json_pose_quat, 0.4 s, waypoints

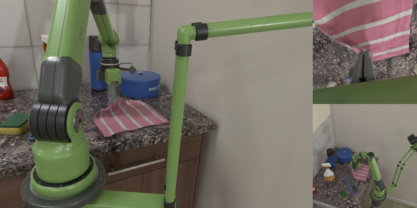R 376 -11 960, -3 -1 -100, -87 -50 3, 2. Camera -377 -200 1279, 92 3 -38, 5 -100 5
{"arm": {"position": [0.376, -0.011, 0.960], "rotation": [0.010, 0.865, -0.501, -0.009], "gripper": 0.002}}

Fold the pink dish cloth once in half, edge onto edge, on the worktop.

{"arm": {"position": [0.334, -0.086, 0.936], "rotation": [0.018, 0.876, -0.482, -0.011], "gripper": 0.001}}
